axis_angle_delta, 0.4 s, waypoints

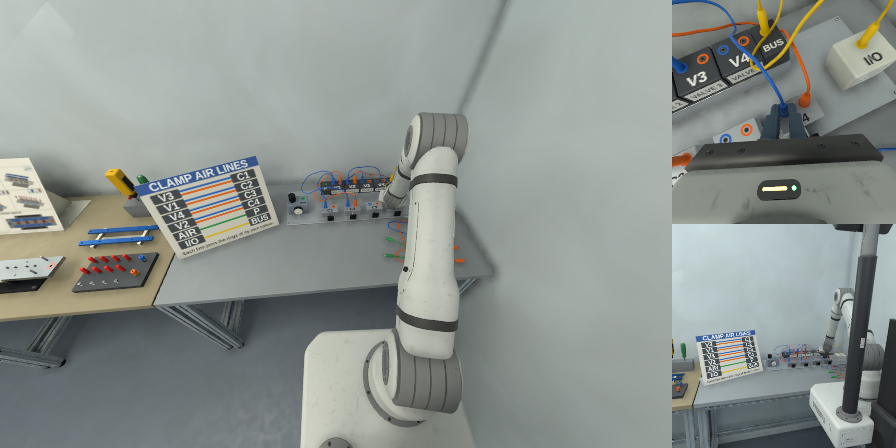R 724 -132 62, 65 -22 -73, -32 -95 0, 12. Base. Camera 2 147 755, 65 -3 -76, -4 -100 0

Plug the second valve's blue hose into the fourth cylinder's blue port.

position: -0.1 0.0 0.1; rotation: 0.00 -1.00 0.02 0.4; gripper: 2.7
